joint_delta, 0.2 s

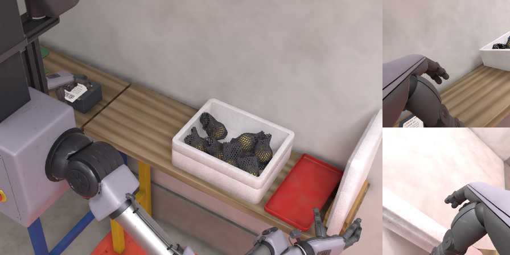R joints -13 54 81 104 26 46, 495 -674 177, 98 18 0, 18 -98 0, 96, tips 15 -12 123, 26 105 125, 5 106 125, -16 103 122, -39 99 105. L joints -7 20 130 35 -58 3, 479 241 193, 34 -32 -88, -88 21 -42, 82, tips 15 2 124, 25 -95 126, 5 -95 125, -11 -40 66, -27 -38 59. Torso joints 519. Base. Camera -519 -776 1376, 63 36 -69, 53 -85 3

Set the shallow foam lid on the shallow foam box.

R530485485498480482494t500506501i499493501m500493500r501493499l502490504 L501500500500499500499t500500500i500500500r500500500l500500500 B500500500
